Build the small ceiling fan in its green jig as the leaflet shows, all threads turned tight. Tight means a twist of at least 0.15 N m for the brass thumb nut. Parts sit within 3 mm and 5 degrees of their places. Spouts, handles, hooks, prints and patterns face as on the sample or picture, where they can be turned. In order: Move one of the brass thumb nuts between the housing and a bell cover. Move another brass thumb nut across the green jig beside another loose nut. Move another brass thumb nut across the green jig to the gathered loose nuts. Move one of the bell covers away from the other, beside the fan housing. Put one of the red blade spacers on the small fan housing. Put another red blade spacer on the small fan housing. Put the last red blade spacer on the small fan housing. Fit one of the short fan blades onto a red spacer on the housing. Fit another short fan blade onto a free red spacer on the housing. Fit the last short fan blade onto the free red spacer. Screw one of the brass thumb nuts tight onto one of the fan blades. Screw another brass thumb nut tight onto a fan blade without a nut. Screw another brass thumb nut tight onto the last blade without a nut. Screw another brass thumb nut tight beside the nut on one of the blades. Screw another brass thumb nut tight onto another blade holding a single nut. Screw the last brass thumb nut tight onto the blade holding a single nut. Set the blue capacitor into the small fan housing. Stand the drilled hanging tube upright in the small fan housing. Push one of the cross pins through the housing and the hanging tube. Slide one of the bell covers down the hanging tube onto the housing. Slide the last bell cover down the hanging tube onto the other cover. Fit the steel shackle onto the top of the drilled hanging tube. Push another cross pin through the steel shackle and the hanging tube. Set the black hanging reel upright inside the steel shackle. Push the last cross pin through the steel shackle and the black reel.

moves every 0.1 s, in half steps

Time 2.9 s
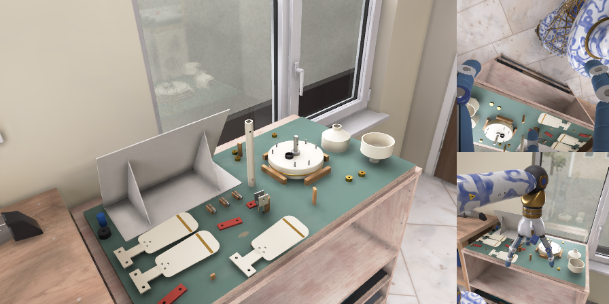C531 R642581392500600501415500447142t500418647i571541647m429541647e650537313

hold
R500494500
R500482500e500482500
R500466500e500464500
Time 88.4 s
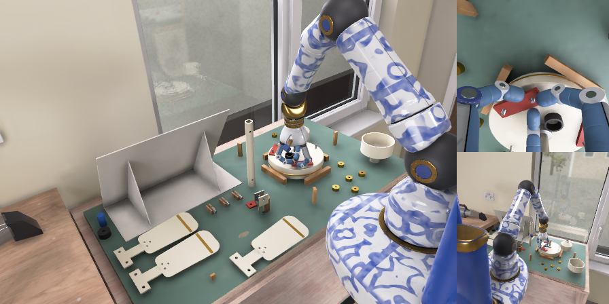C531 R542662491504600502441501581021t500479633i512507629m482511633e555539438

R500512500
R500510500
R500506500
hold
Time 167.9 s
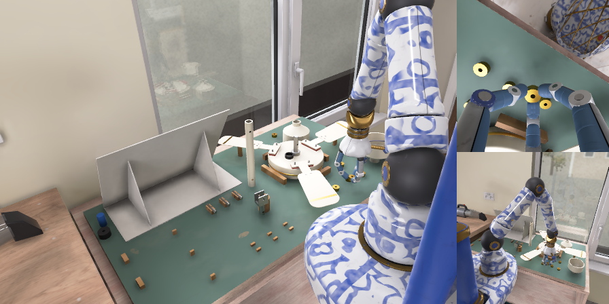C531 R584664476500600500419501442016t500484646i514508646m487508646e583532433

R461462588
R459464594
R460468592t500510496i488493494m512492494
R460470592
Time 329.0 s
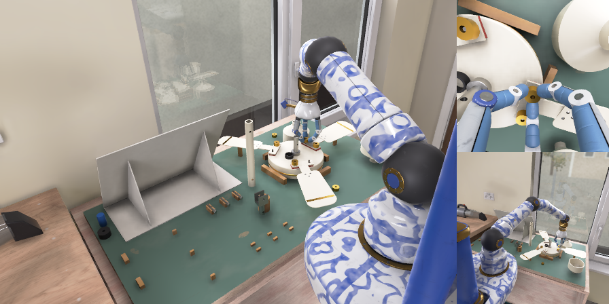C531 R559658527499600501594500533015t500485646i513507644m486508646e551563452

R503498497498612499500
R503498497498612499500
R503498497500610500500
R501498496500614500500
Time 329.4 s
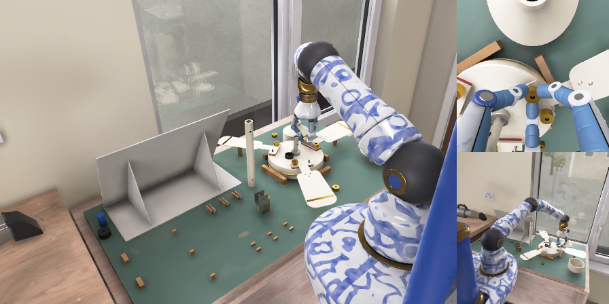C531 R559658527499600501588501453015t500485646i513507644m485507646e547565452

R501498496498612499500t500512494i488496494m512490492
R501498498498612499500t500504498i496498498m504496498
R501498498498604499500t500499500i501500500m500501500e480518496
R501500498500566500500t500499500i501500500m499501500
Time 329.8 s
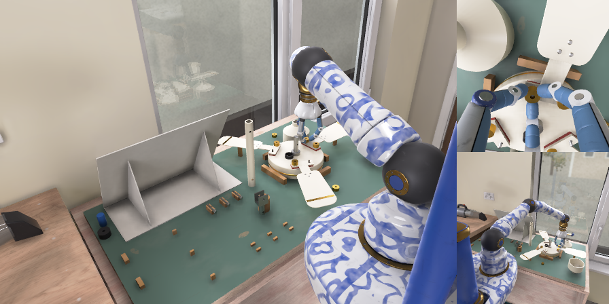C531 R559658527499600501527501404017t500483647i514507645m485508646e543569452

R501500498500524500500t500499500i502501500
Rt500498500i502502500m498500500
hold
R500500500500492500500
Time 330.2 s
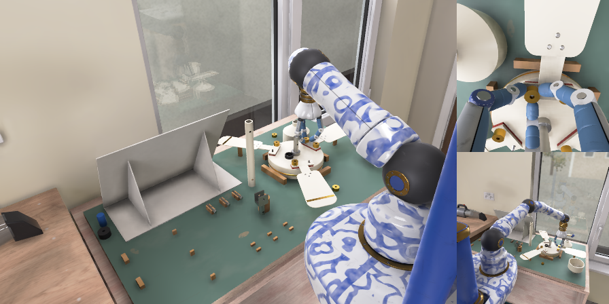C531 R559658527499600501516501401022t500481647i516509645m483509646e542569451

R500500500500454500500t500498500i500500501
R500498500500412500500i501501501m499501500
R500498500500392500500t500498500
R500500500500388500500i501501501
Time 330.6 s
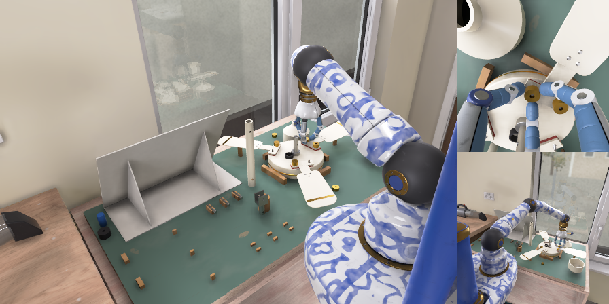C531 R559658527499600501556501417024t500479647i517509646m482509646e545567452

R500500500500390500500i501501501
R501498498502388501500m500501500
R501498498502388501500i501501500
R500498500500388500500
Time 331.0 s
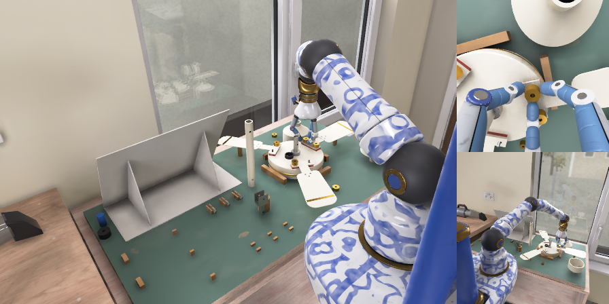C531 R559658527500600501599500485026t500479647i518510647m482510646e549564452

R500500500500388500500e516494504
R502500501500386500500
R500500500500388500500
R500500500500388500500
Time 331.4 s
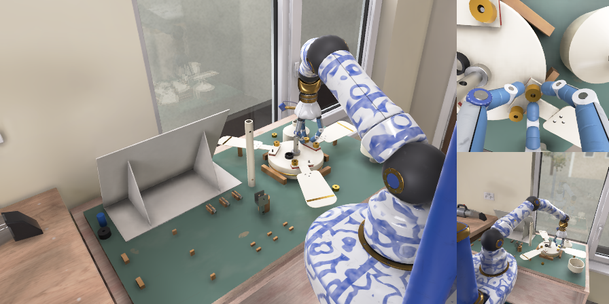C531 R559658527500600501571499571027t500479647i519511646m482511646e553562453

R500500500499388502500
R500498500499388502500
R500498500502388501500
R500500500502388501500
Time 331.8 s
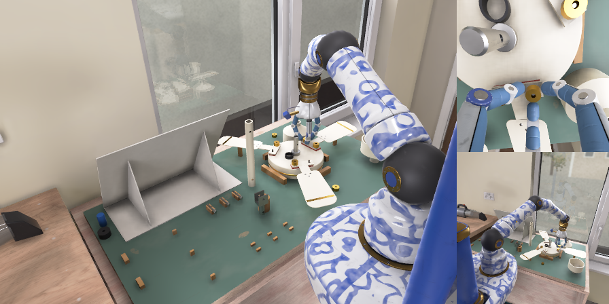C531 R559658527500600501495499600027t500479647i519511646m482511646e559560453

R500500500500390500500
R502500501500388500500
R500498500500388500500
R501498498500388500500
